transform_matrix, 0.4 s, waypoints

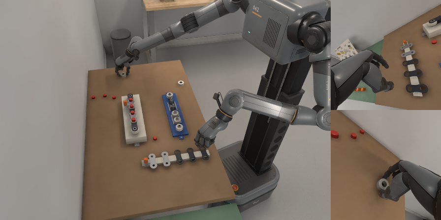R 601 -604 19, -1 -1 -100, 94 -35 0, 19, tips 17 22 124, 26 71 125, 6 44 75, -13 40 67. L 502 200 156, 0 0 -100, -99 -17 0, 27, tips 17 -16 123, 26 -76 125, 6 -44 74, -13 -40 66. Base. Camera 942 764 1012, -30 -66 -69, -90 43 -2
right matrix: 0.354 0.935 -0.010 0.601 0.935 -0.354 -0.015 -0.604 -0.017 -0.004 -1.000 0.019; gripper: 0.019; thumb: 0.017 0.022 0.124; index: 0.026 0.071 0.125; middle: 0.006 0.044 0.075; ring: -0.013 0.040 0.067
left matrix: 0.169 -0.986 0.004 0.502 -0.986 -0.169 0.000 0.200 0.000 -0.004 -1.000 0.156; gripper: 0.027; thumb: 0.017 -0.016 0.123; index: 0.026 -0.076 0.125; middle: 0.006 -0.044 0.074; ring: -0.013 -0.040 0.066
base: 0.000 0.000 0.000

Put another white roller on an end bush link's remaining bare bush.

right matrix: 0.354 0.935 -0.011 0.599 0.935 -0.354 -0.015 -0.597 -0.018 -0.005 -1.000 0.030; gripper: 0.001; thumb: 0.018 0.036 0.120; index: 0.025 0.057 0.122; middle: 0.006 0.044 0.073; ring: -0.013 0.040 0.064
left matrix: 0.169 -0.986 0.003 0.503 -0.986 -0.169 0.000 0.200 0.000 -0.003 -1.000 0.155; index: 0.027 -0.076 0.125
